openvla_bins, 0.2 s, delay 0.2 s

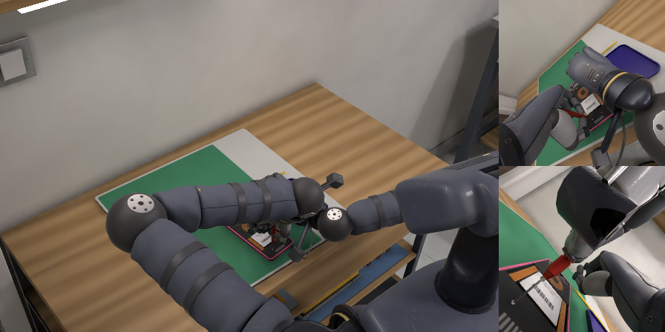R 3 76 1368, -52 8 85, -63 -71 -32, 0, tips 35 65 102, 20 42 63, 5 40 64, -10 38 59, -22 37 55. L 47 152 1259, 1 78 63, 63 48 -61, 0, tips 17 -34 106, 19 -54 108, 6 -45 63, -10 -43 56, -22 -42 51. Base. Camera 1796, 2 -75 -66

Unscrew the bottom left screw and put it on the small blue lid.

128 128 128 128 128 128 0 128 128 128 128 128 128 128 128 128 128 128 128 128 128 128 129 129 127 129 87 92 0 128 128 128 128 128 128 128 128 128 128 128 128 128 128 128 128 128 128
